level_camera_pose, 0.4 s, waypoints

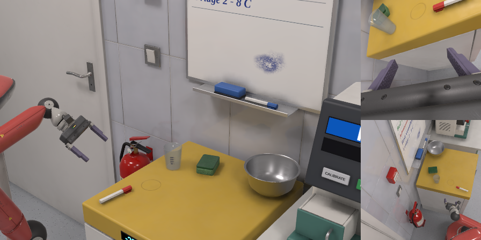R -327 839 1551, 74 63 -24, -53 34 -78, 100. Camera 1809, -1 43 90, 100 2 0
R418710638574563476447534422100

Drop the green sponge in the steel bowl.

R443703630570569482430561461100
